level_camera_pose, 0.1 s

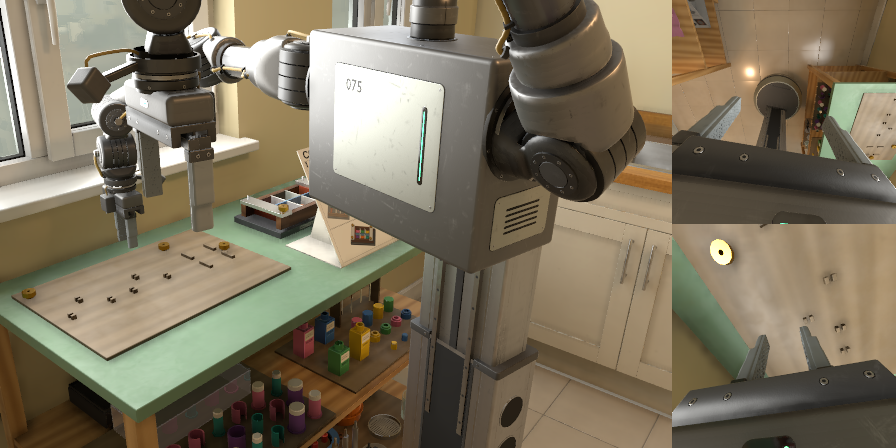R -464 603 1336, 1 100 0, 66 -1 -75, 42. L -164 240 633, 0 100 0, -62 0 79, 110. Base. Camera 693, 1 38 92, 100 -2 0
R384651584501600500566499425042 L459560408500600500438500579110 B500500500

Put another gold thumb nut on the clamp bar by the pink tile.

R371652574500600500566500425042
